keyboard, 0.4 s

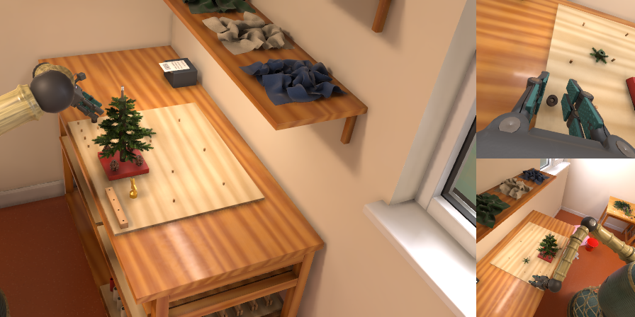R -400 1201 1783, 66 71 25, 35 0 -94, 35. Camera 2084, 7 61 79, 99 -12 0

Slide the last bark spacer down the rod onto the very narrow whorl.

> d1 f10 s3
